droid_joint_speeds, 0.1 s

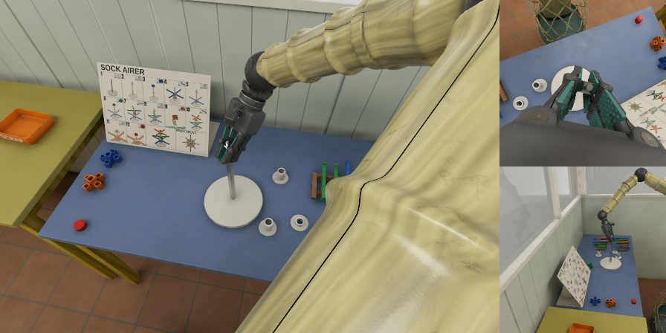R joints 120 28 34 97 -27 -62 -119, 691 -138 1001, -41 29 -86, 58 81 -1, 14. Torso joints 734. Camera 273 -302 1552, 58 14 -80, 25 -97 1

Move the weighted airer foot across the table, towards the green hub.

[-0.05, -0.01, 0.00, -0.02, -0.01, 0.01, -0.03, 0.61, 0.001]
